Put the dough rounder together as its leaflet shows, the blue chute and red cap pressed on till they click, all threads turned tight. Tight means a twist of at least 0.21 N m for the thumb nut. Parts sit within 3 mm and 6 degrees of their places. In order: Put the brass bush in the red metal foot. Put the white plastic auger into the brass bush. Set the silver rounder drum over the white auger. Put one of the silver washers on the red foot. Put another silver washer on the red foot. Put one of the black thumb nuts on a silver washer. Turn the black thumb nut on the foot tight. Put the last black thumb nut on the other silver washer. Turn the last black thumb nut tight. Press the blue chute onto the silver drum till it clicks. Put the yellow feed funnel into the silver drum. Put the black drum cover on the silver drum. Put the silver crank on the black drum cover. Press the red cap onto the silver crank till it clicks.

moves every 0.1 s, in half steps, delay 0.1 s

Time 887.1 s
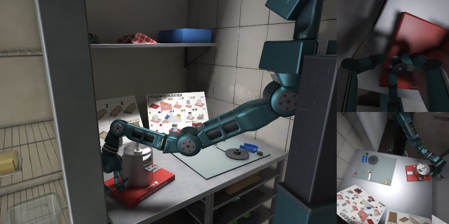C516 R443634446511599508581486557039t500472653i524514652m476514652e515583440

R502500501500494500500
R512500507500472500500
R521500512500450500500
R517498510500442500500
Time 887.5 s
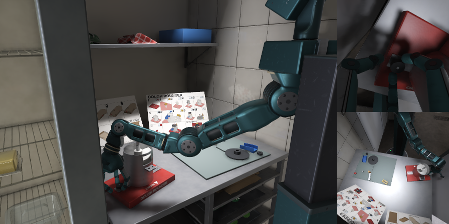C516 R445635448510599510568486572040t500472653i525514652m476514652e516584442

R507498504500446500500
R500498500500468500500
R498500499500488500500
hold
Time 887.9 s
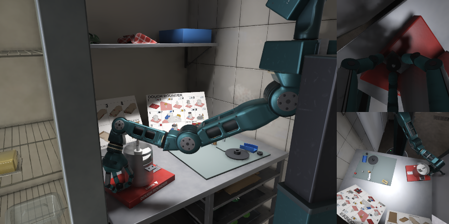C516 R446634448506599512547486587040t500472653i525514652m476514652e515582443

hold
hold
Rt500501500
Rt500505500i497498500m504498500
Rt500505500
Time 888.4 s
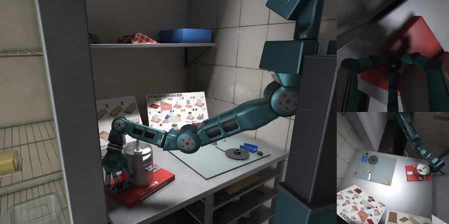C516 R446634448506599512547486587039t500472653i525514652m476514652e515582443

Rt500505500i497498500
Rt500505500i496498500m504498500
Rt500505500m504498500
Rt500505500i496498500m504498500
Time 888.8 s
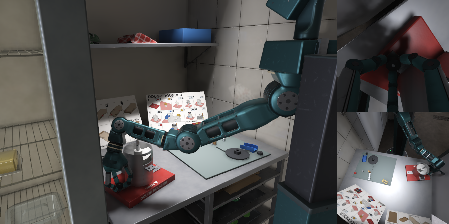C516 R446634448506599512548486587028t500479653i520512652m480511652e515582443

Rt500501500i500500501m501500500
Rt500512494i485491492m516491492
Rt500523486i471483480m529483480
Rt500530481i464479471m536479471
Rt500526484i467481476m532482476
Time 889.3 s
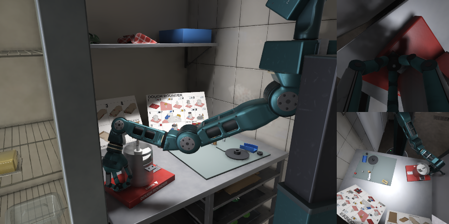C516 R446635448506599512548486587022t500483651i518511652m483510651e515582443

Rt500526484i466480474m533481475
Rt500527483i465480472m534481473
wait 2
R499498502500512500500
R501496503501526498500
